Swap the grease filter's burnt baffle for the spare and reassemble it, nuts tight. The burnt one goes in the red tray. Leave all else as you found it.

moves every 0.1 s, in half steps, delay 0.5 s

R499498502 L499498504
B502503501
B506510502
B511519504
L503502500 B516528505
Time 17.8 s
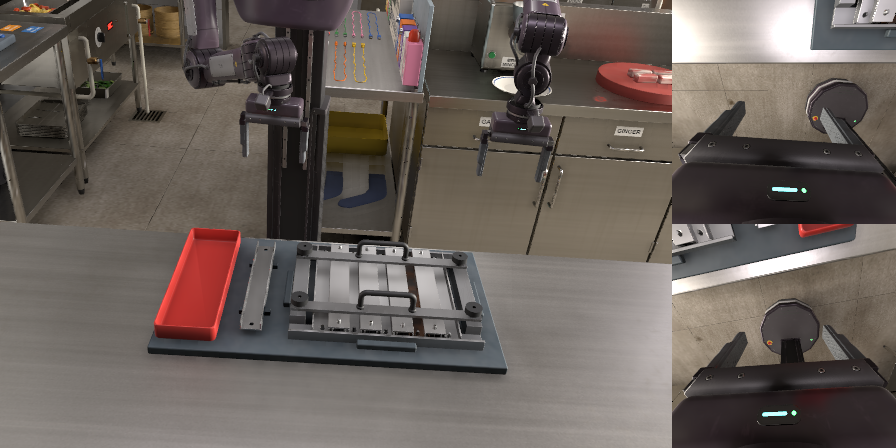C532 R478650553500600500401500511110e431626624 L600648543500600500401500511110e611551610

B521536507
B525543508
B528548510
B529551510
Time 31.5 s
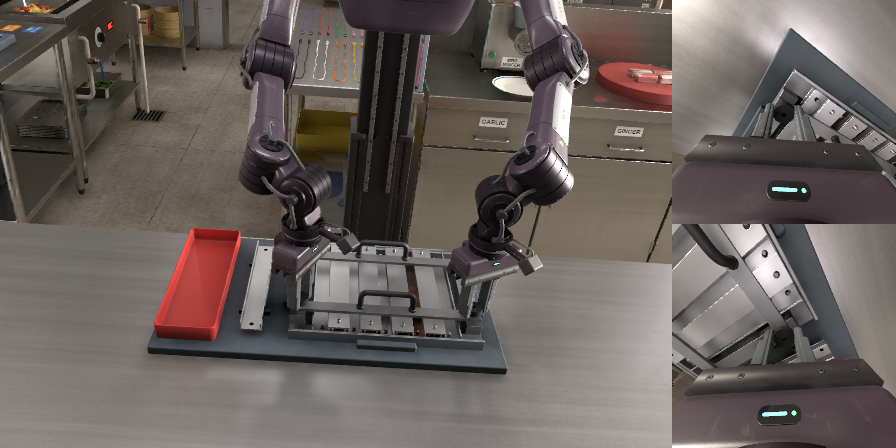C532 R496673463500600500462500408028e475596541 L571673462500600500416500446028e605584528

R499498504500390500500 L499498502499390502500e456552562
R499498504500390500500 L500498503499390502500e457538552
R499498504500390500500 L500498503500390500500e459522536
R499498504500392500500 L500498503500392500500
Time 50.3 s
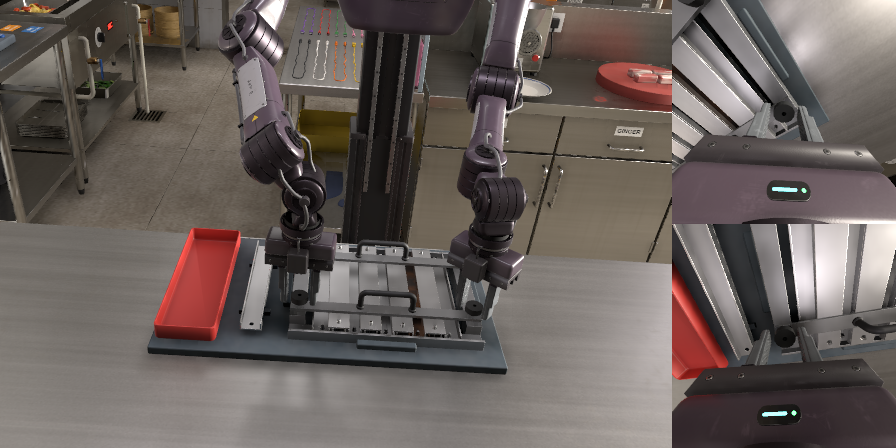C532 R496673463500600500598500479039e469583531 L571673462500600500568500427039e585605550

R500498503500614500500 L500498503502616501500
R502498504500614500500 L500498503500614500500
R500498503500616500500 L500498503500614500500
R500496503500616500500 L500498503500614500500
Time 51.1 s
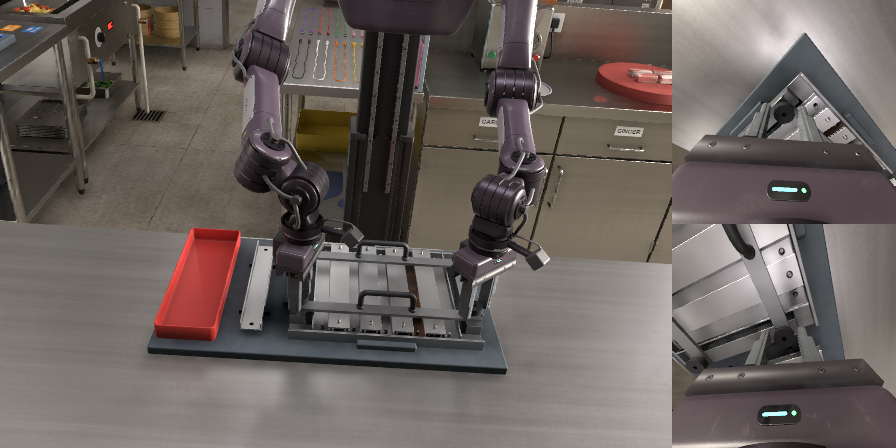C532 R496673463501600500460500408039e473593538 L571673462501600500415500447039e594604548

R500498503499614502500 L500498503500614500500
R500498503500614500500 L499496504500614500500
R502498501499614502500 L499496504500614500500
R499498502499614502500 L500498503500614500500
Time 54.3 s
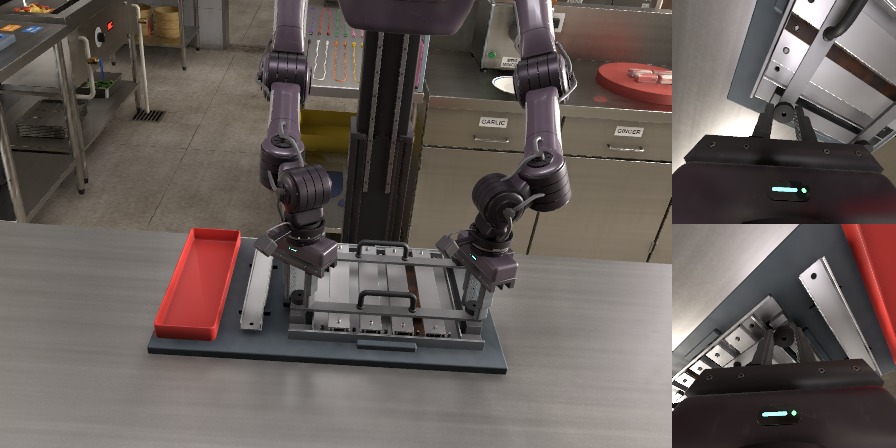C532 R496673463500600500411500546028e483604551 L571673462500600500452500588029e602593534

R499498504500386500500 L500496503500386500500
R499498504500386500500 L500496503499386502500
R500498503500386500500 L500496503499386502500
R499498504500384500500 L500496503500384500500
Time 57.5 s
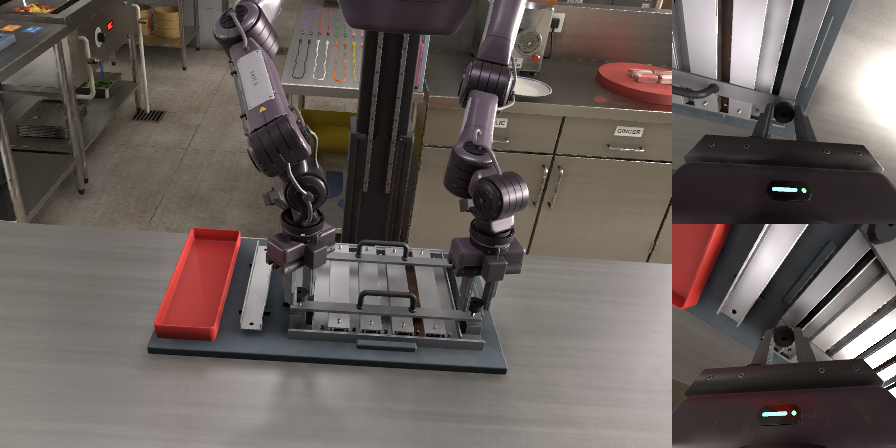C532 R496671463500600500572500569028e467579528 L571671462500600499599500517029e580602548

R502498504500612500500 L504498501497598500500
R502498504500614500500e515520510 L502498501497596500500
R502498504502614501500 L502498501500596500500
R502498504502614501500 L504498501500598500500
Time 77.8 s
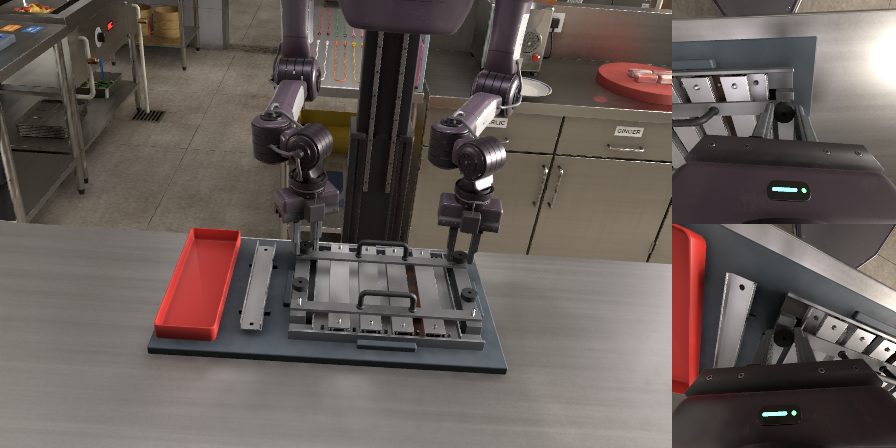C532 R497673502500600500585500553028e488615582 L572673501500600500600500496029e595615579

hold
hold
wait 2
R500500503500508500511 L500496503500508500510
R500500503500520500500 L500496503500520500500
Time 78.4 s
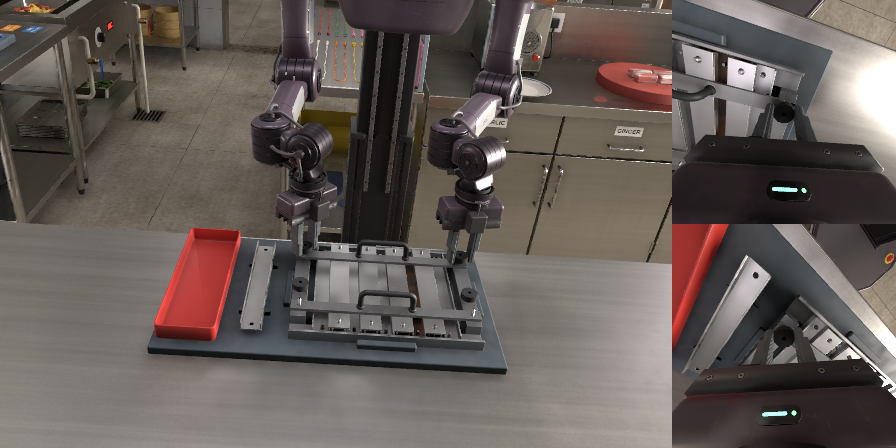C532 R497673502500600500572500569028e488615581 L572673501500600500599500517029e595615578

R500500503500558500500 L502496504500558500500
R500500503500598500500 L502496504500598500500
R500498503500616500500 L502498501498614499500
R502498501500618500500 L500498500500616500500
R502498501499616502500 L499498502500616500500
R500498500499616502500 L502498501499616502500
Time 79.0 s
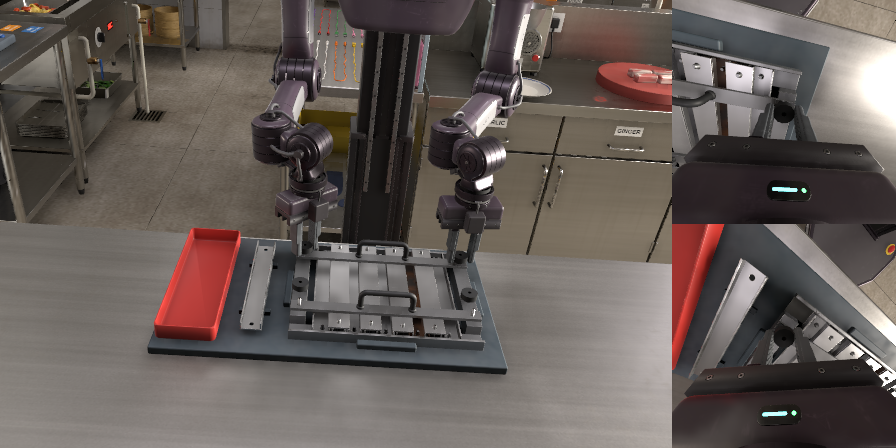C532 R497673502500600500580500559028e488615582 L572673501500600500600500504035e595615578

R500498503500616500500 L500500503499616502500
R500498503500618500500 L499500502500618500500
R499500502499618502500 L499498502500618500500
R500500500499616502500 L502498501500616500500
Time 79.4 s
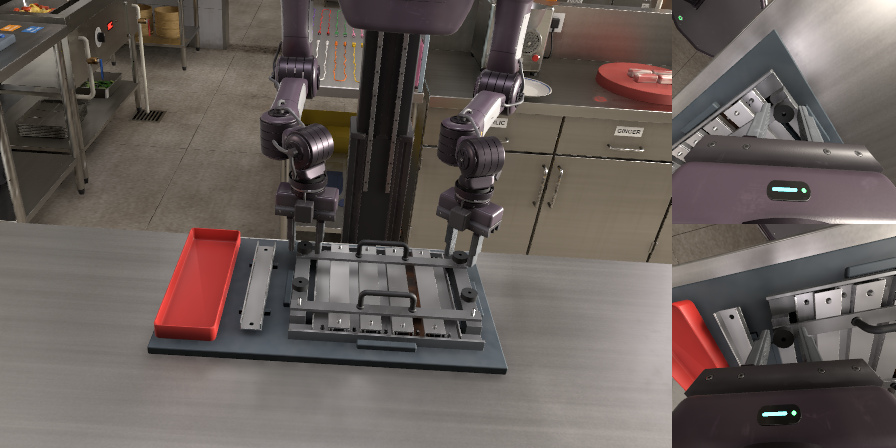C532 R497673503500600501597500477039e487616587 L572673501500600500568500426039e597616583

R500498500500616500500 L500500503500616500500
R502498501500616500500 L499500502500616500500
R500498503500616500500 L499498502500616500500
R499498502500616500500 L502498501500616500500
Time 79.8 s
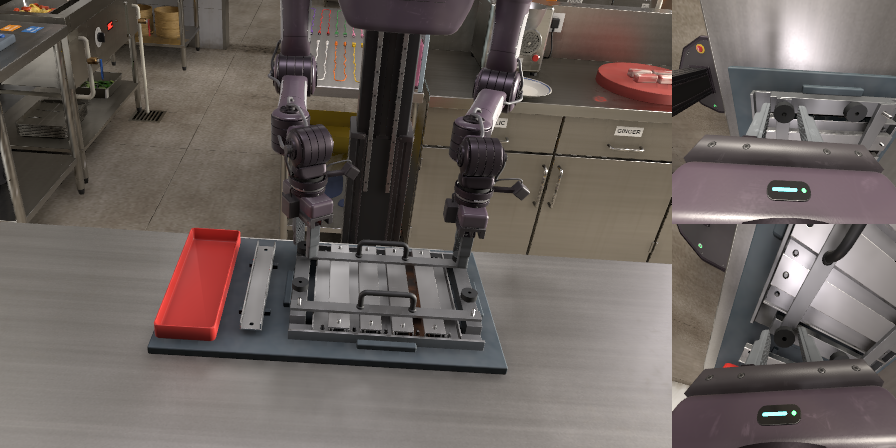C532 R497673503500600501542500409039e486616591 L572673501500600500484500401039e598616587

R499500502500616500500 L502498501500616500500
R499500502500616500500 L499498502500616500500
R502498501500616500500 L499498502500616500500
R502498501502616501500 L500500503500616500500
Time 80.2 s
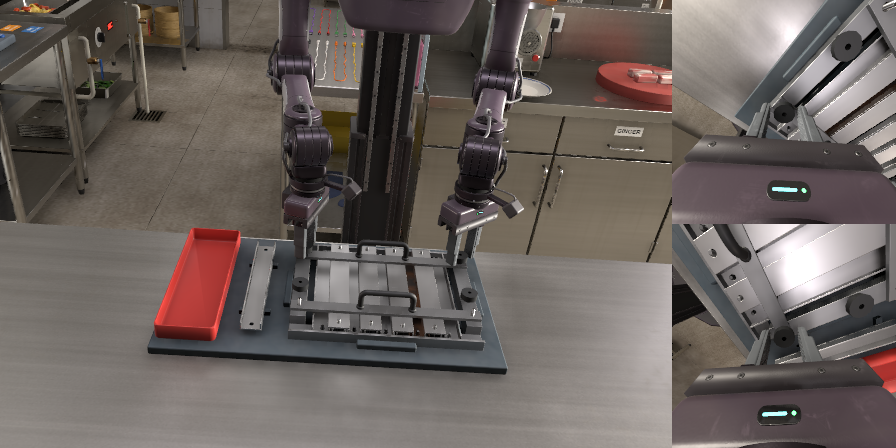C532 R497673502500600500456500410039e485616592 L572673501500600500413500451039e597616588

R499498502502616501500e496498473 L500500503500616500500
R499498502500616500500 L500500500500616500500
R500500503500616500500 L500498500500616500500
R500500503500616500500 L500498503500616500500e488498467
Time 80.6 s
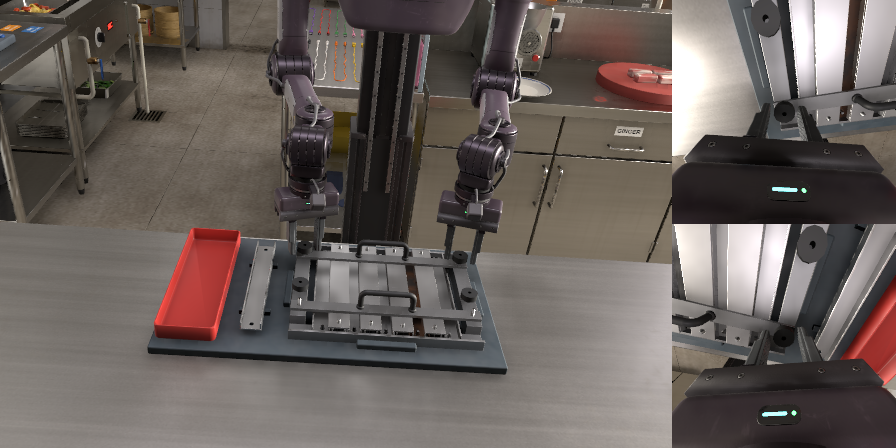C532 R497673502501600500405501468039e484616592 L572673501500600500404500527039e596616588

R500498503500618500500 L500498503500616500500
R502498501502616501500 L500500503501616498500e495498478
R500498500502616501500e501498480 L500500503501618498500e498498490
R499498502500616500500e501500496 L499498502500618500500e499498494
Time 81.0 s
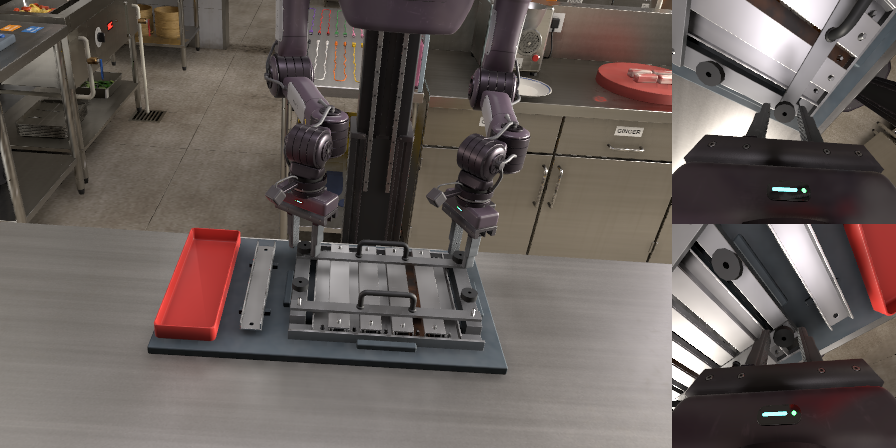C532 R497673502501600500422500563039e483616588 L572673501500600500471500596039e595616585

R499498504500616500500e503500500 L500498503500616500500e501500496
R500498503500618500500e503500497 L500498503500616500500e501500496
R499498502500618500500e503500497 L500498503500616500500e501500496
R499498502500616500500e503500497 L499498502500618500500e501500496
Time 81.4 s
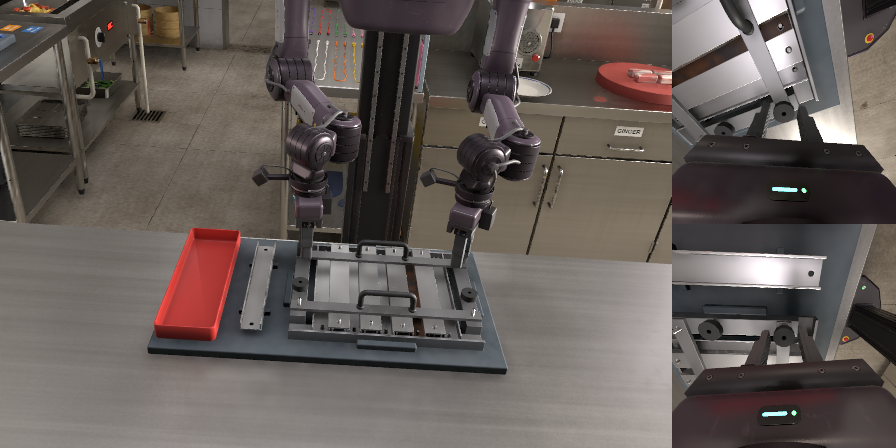C532 R497673502500600500501500600039e484615582 L572673501500600500557500582039e593615579

R502498501500616500500e503500497 L499498502500618500500e502498494
R502500501499610502500e504500495 L499498502500610500500e502498491
R500500503499568502500 L500498503500568500500
R500498503500524500500
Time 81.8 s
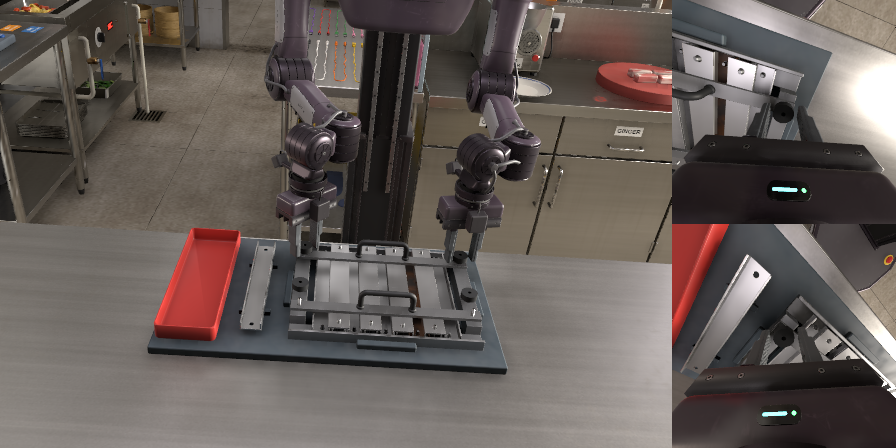C532 R497673502500600500579499562039e484615582 L572673501500600500600500507039e593615579

hold
L499500502499500502500
hold
L502498501500500500500
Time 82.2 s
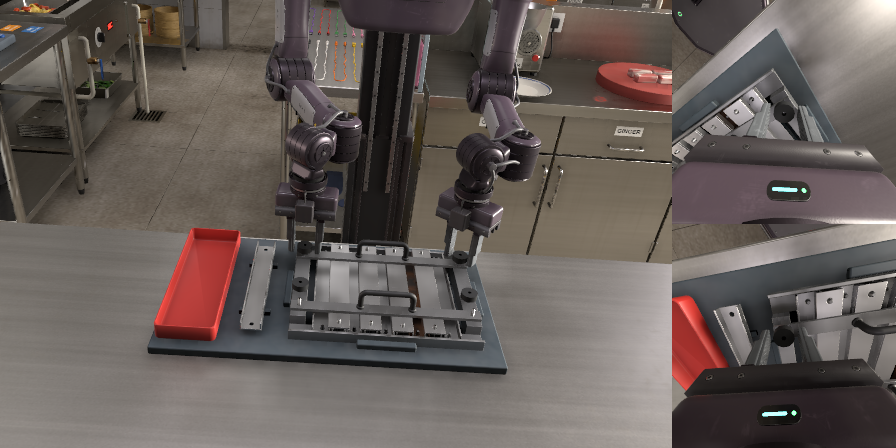C532 R497673502500600500599500485039e484615582 L572673501500600500573500432039e593615579

hold
L500498503
R499498502500498500461 L500500503500498500461
R499500502500492500500 L499500502500492500500
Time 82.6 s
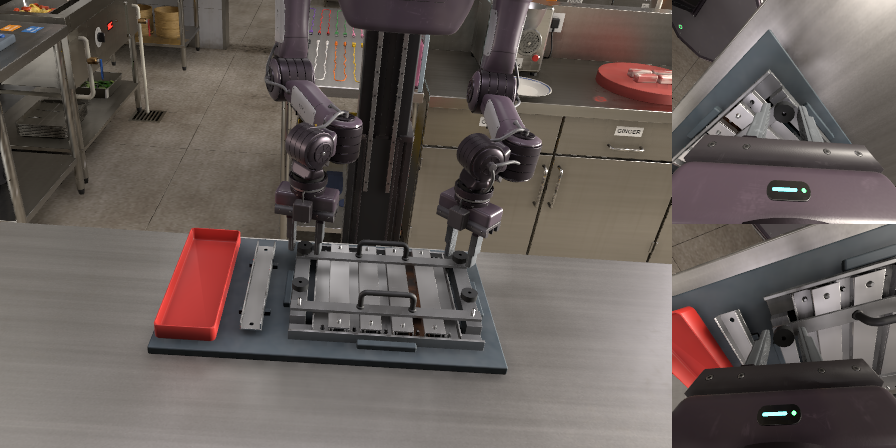C532 R497673502500600500598500480039e484615581 L572673501500600500570500429039e593615578

R500500503500480500500 L499500502500480500500
R500498503500442500500 L499498502500442500500
R500498503500404500500 L500498503500404500500
R500498503500386500500 L500498503500386500500
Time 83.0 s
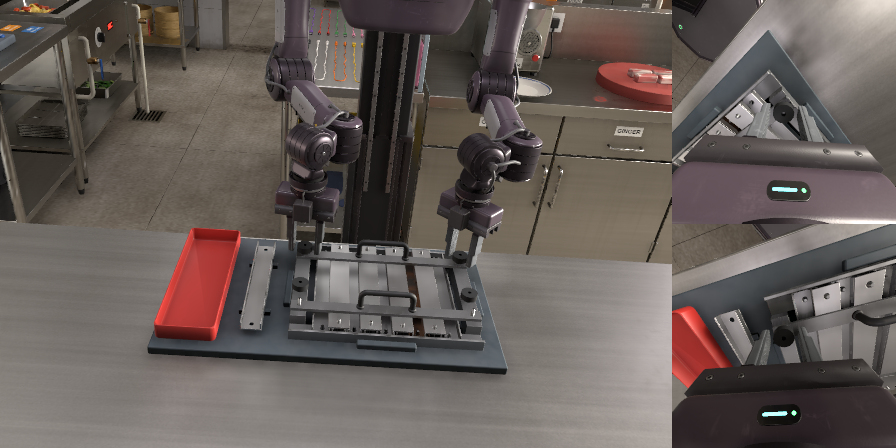C532 R497673502500600500598500480039e484615581 L572673501500600500570500429039e592615578

R500498503500384500500 L500498503500382500500
R500498503500382500500 L500498503500382500500
R500498503500382500500 L500498503500382500500
R500498503500384500500 L500498503500382500500
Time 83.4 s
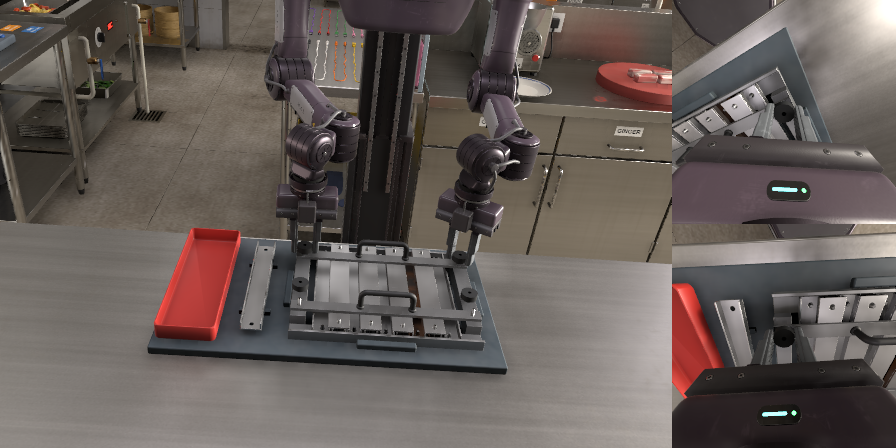C532 R497673502500600500599500513028e484615583 L572673501500600500589500455028e593615580

R500498503500384500500 L500498503500382500500
R500498503500382500500 L500498503500382500500
R500498503500382500500 L499498502500384500500
R500498503500384500500 L499498502500384500500
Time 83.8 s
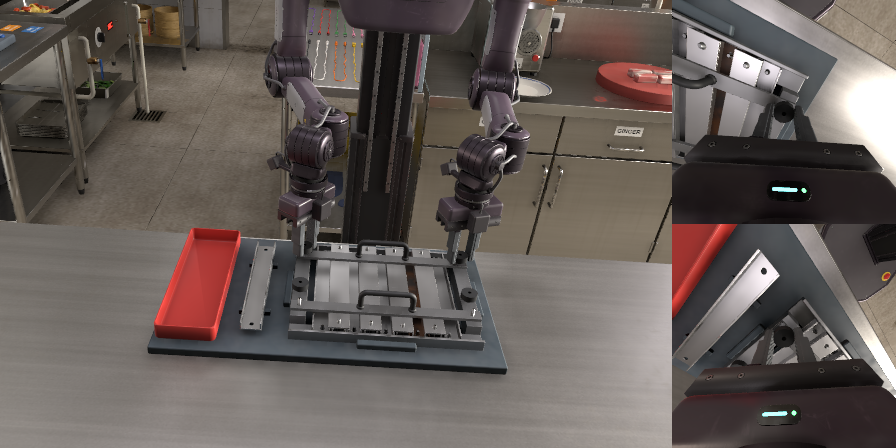C532 R497673502500600500552500586028e483616588 L572673501500600500591500541028e594616585

R500498503500384500500 L499498502499382502500
R500498503500384500500 L499498502499382502500
R500498503500384500500 L499498502500384500500
R500498503500384500500 L500498500500384500500
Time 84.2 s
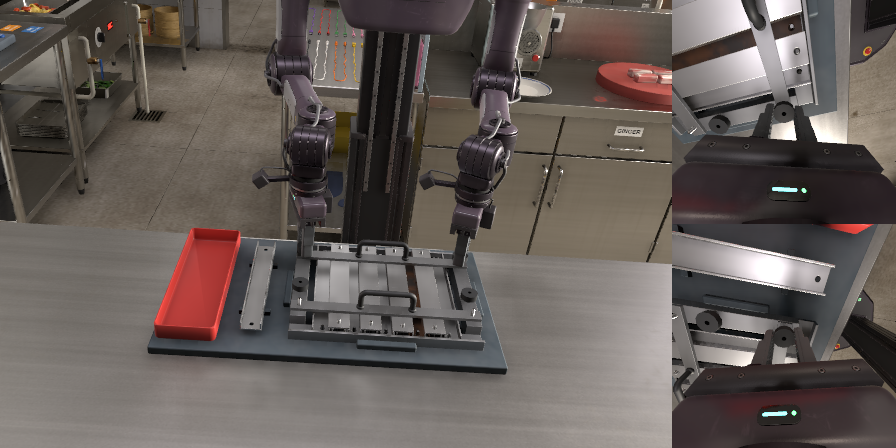C532 R497673502500600500465500594028e483616591 L572673501500600500524500597028e596616588

R500498503500382500500 L500498500499384502500
R500498503500382500500 L500498500500384500500
R500498503500384500500 L500498500500384500500
R500498503500384500500 L500498500499382502500
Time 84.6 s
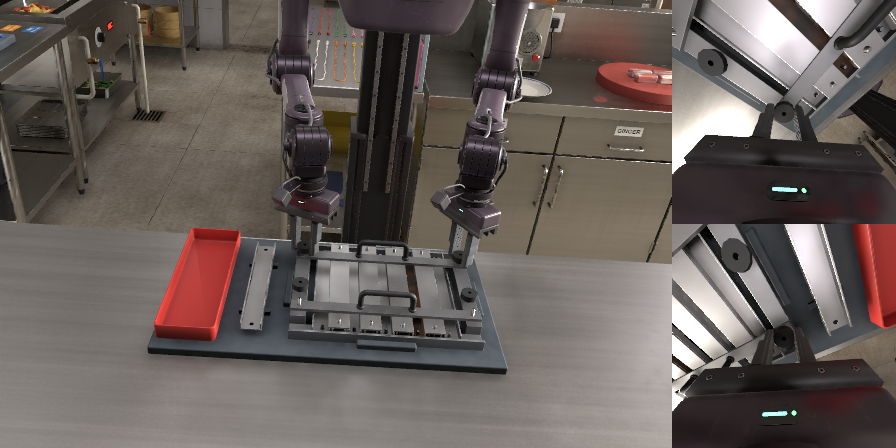C532 R497673502500600500409500542028e484616592 L572673501500600500448500586028e597616588

R500498503500384500500e508498468 L502498501500384500500e495498472
R500498503500384500500 L502498501500384500500
R500498503500384500500 L502498501500382500500
R500498503500382500500 L502498501500382500500
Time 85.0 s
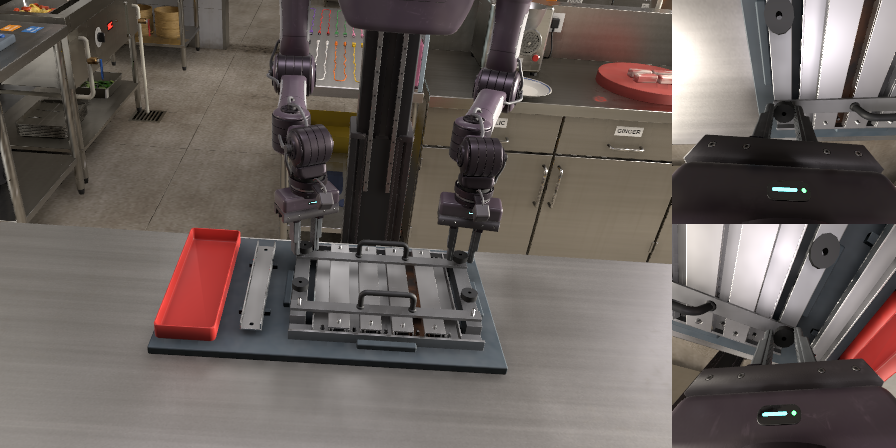C532 R497673502500600500416500445028e485616591 L572673501500600500400500502028e598616587

R500498503500382500500e503498481 L502498501500384500500
R500498503499384502500e498500493 L502498501500384500500e495500488
R500498503499384502500e498500496 L502498501500382500500e500500500
R500498503500382500500e500500497 L503498503500382500500e500500497
